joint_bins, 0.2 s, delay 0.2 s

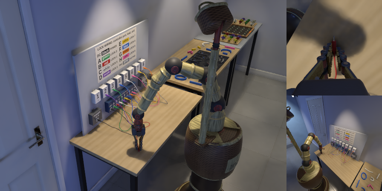R joints -51 22 39 94 9 26 -103, 342 414 20, -6 4 -100, 56 83 0, 10. Torso joints 240. Base. Camera -832 1452 1453, 62 -57 -54, -67 -74 1

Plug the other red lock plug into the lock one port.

133 106 131 150 129 125 126 0 128 128 128 128
